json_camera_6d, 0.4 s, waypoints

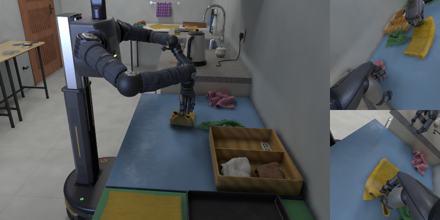R 85 11 1301, -7 99 14, 12 -13 98, 3, tips 15 35 125, 22 52 126, 4 54 125, -13 47 122, -28 49 109. L 111 -202 1613, -3 90 43, -78 -29 55, 36, tips 14 -21 124, 21 -72 125, 4 -72 125, -13 -73 122, -28 -75 109. Base. Camera 670, 2 -90 -43
{"right": {"position": [0.085, 0.011, 1.301], "rotation": [-0.990, -0.086, 0.113, 0.124, -0.132, 0.984], "gripper": 0.003, "thumb": [0.015, 0.035, 0.125], "index": [0.022, 0.052, 0.126], "middle": [0.004, 0.054, 0.125], "ring": [-0.013, 0.047, 0.122], "little": [-0.028, 0.049, 0.109]}, "left": {"position": [0.111, -0.202, 1.613], "rotation": [-0.620, 0.326, -0.714, -0.784, -0.288, 0.550], "gripper": 0.036, "thumb": [0.014, -0.021, 0.124], "index": [0.021, -0.072, 0.125], "middle": [0.004, -0.072, 0.125], "ring": [-0.013, -0.073, 0.122], "little": [-0.028, -0.075, 0.109]}, "base": [0.000, 0.000, 0.000]}

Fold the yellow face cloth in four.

{"right": {"position": [0.091, -0.021, 1.324], "rotation": [-0.989, -0.079, 0.124, 0.115, 0.113, 0.987], "gripper": 0.000, "thumb": [0.018, 0.060, 0.115], "index": [0.020, 0.040, 0.121], "middle": [0.005, 0.049, 0.123], "ring": [-0.012, 0.048, 0.122], "little": [-0.028, 0.049, 0.109]}, "left": {"position": [0.111, -0.202, 1.614], "rotation": [-0.620, 0.326, -0.714, -0.784, -0.288, 0.550], "gripper": 0.037, "thumb": [0.015, -0.021, 0.124], "index": [0.021, -0.072, 0.125], "middle": [0.004, -0.072, 0.125], "ring": [-0.013, -0.073, 0.122], "little": [-0.028, -0.075, 0.109]}, "base": [0.000, 0.000, 0.000]}
